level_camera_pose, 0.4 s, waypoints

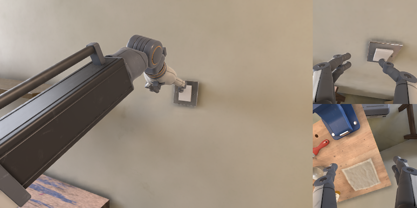R 349 261 218, 0 100 0, -70 0 71, 126, tips 0 -75 146, 12 74 147, -12 74 147. L 45 83 692, 30 43 85, 94 0 -33, 65, tips 0 41 145, 12 -40 146, -12 -40 146. Camera 1342, 1 20 98, 100 -5 0
R587565305500600500430500571126t500500500i500500500m500500500 L511521423530543585594500467065t500500500i500500500m500500500

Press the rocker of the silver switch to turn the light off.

L515519428530543585594500467065
